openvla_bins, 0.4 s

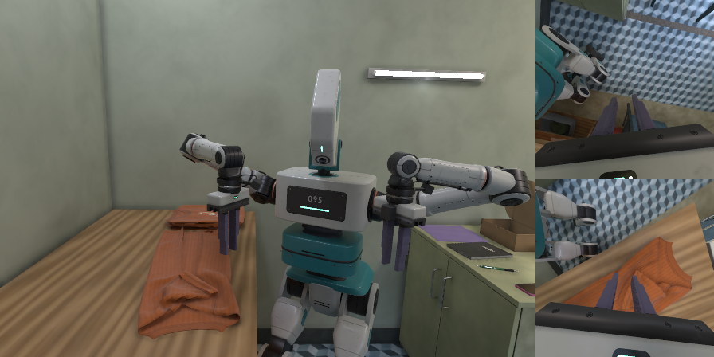R -111 196 963, -3 98 19, -55 14 -82, 30. L 328 220 889, -3 98 19, 45 18 -88, 34. Base. Camera 518, 3 -98 -19

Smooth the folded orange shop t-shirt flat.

128 128 128 128 128 128 59 128 128 128 128 128 128 68 195 128 128
